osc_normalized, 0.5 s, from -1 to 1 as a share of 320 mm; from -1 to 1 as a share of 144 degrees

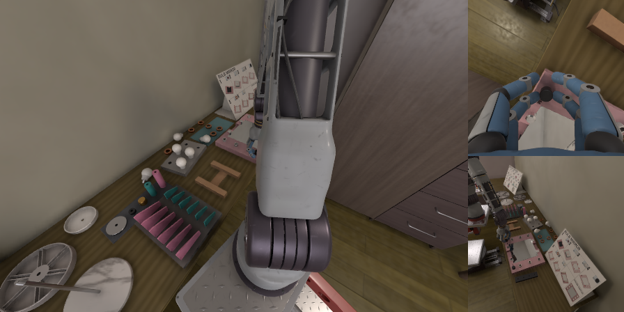R 583 -318 54, -6 6 -100, 74 67 0, 18, tips 18 -17 147, 18 17 147, -18 18 147, -18 -18 147. Base. Camera 296 132 571, 49 -50 -72, -71 -70 0

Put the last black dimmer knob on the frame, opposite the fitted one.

[0.001, 0.000, -0.008, 0.000, 0.000, 0.000, 0.71, 0.000, 0.000, 0.000, 0.000, 0.000, 0.000, 0.000, 0.000, 0.000, 0.000, 0.000, 0.000, 0.000, 0.000, 0.000]
